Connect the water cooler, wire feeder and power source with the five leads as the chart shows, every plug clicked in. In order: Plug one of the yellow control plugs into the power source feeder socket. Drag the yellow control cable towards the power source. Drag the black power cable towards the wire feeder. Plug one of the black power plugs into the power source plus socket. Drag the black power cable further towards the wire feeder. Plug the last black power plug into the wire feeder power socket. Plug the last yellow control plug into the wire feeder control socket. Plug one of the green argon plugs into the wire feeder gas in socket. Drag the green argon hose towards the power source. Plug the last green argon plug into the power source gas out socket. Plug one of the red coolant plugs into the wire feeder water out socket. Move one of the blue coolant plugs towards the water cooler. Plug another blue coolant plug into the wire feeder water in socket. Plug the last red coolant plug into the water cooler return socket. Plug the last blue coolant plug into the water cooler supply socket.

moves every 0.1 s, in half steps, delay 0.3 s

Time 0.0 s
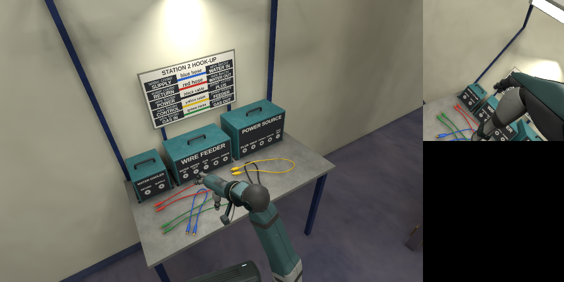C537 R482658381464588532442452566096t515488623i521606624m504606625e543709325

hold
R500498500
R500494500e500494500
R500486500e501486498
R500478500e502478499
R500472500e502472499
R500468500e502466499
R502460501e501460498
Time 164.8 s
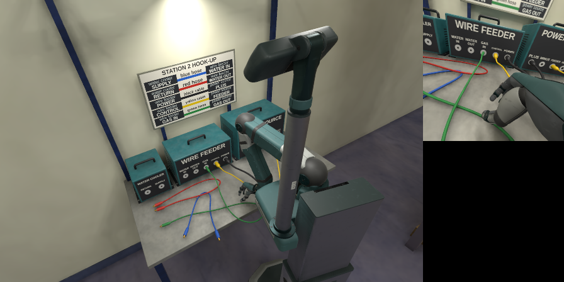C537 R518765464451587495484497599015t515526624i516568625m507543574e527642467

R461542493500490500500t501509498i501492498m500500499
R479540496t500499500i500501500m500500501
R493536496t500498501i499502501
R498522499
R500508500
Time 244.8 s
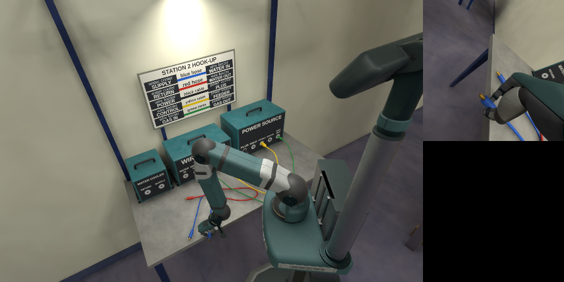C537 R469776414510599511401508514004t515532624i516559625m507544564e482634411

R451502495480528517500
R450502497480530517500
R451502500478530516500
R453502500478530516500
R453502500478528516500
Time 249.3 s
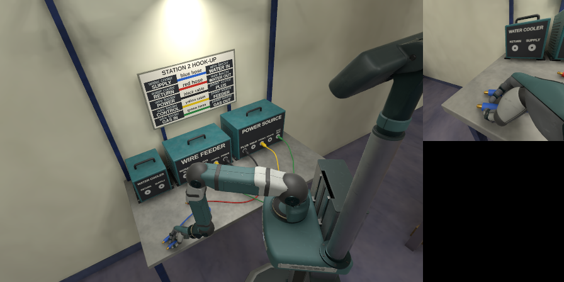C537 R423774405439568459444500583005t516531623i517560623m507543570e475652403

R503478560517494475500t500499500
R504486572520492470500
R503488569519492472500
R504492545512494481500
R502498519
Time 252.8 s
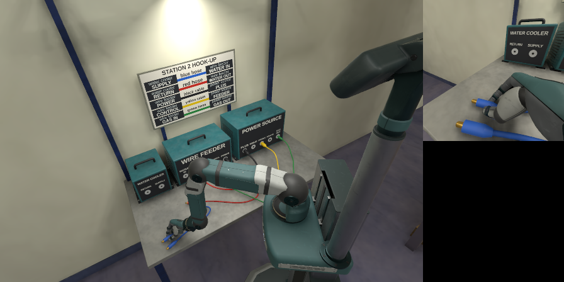C537 R417778416445576465443496582003t518533624i516559625m506544570e476654409

R517428515t500523491i505476490m500500497
R512450513500504500500t499517494i503482493m500500497
Rt500520493i504479492m500500497
Rt500519494i504479492m500500497
R498500499500500500500t499516495i503483494m500501498
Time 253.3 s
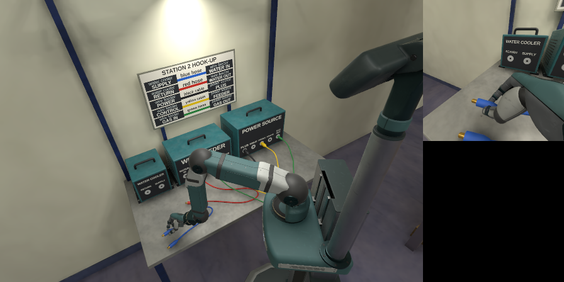C537 R420765418445577467445496583004t518533624i515560626m506544566e479641410

hold
hold
R504486513494506499500t501517495
R510462534485518499500
R516450548478526500500
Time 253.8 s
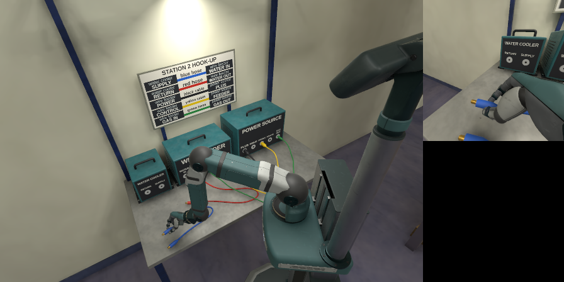C537 R420765418445576467445497583005t517532624i517559626m506545563e479641410

R517452551475530501500
R517464551476530499500
R516472553478530500500
R519482555478530500500
R522490554477530502500
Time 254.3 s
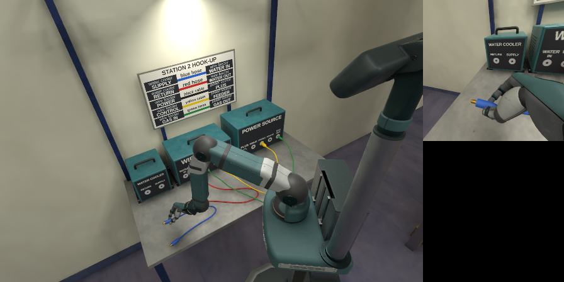C537 R423754429438570466464513592005t517532625i516559626m506545563e485630415

R522498554479530502500
R522502554479530502500
R520506553478530500500
R522506554479530501500t502517494i502484494
R522506554479532502500
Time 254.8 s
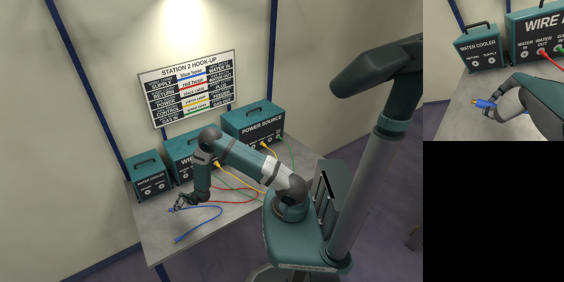C537 R428752442428563470489532594005t517532625i516559626m506545563e489627421

R522506554479532502500
R522506554480532503500
R523506552480530503500
R523506552480532503500
R522506554480532503500
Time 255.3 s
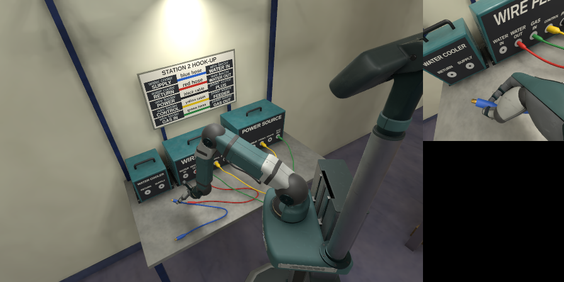C537 R432753456420556480513550586005t518532624i516559626m506545563e492627427

R522506554480532503500
R521504551480532503500
R521504551480532503500
R522504554482532504500
R522504554482532504500
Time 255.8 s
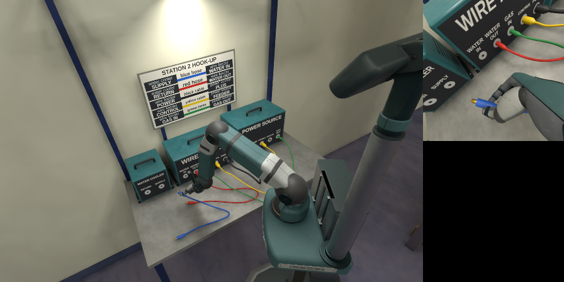C537 R437755470414551494534565568005t518532624i516559626m506545563e496628433

R520506553482532504500
R518506552482532504500
R516508553482532504500
R510514550482532504500
R503520551482532504500
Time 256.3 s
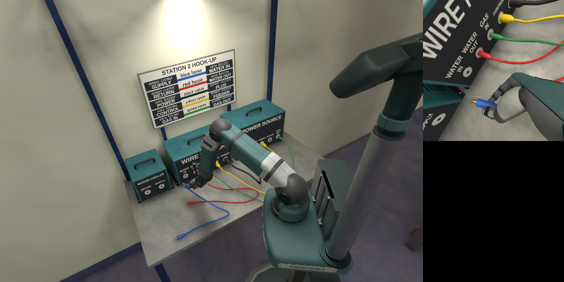C537 R441756484413548512548576545005t518532624i516560626m506545563e499630438

R494524546482530504500
R485528542483528503500t502518494i502482493
R487522529487520503500i503482493
R494510515
Rt502516494i503484494
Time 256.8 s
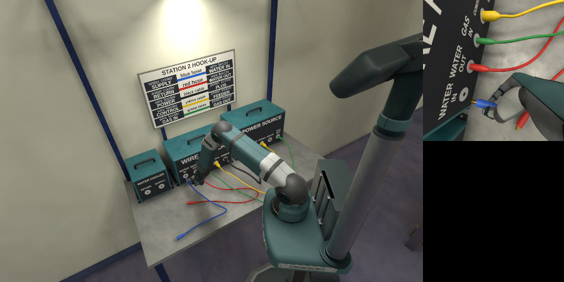C537 R441762496417549528554582518005t518532624i515559626m506545563e500637443

hold
R500500500500500500500
Rt502516495
R500498504
R498496508
